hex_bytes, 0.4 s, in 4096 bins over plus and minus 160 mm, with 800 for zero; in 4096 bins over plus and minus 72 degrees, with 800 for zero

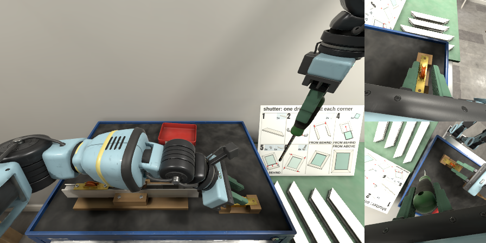R 265 199 287, 1 100 -1, -73 0 -69, 33. L 149 407 219, 76 65 2, -1 3 -100, 26. Base. Head 0 38. Camera 480, 0 61 79, 100 0 0

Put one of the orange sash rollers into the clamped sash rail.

800800800800800800FCB7608058CF8078007F6C49800800800800800
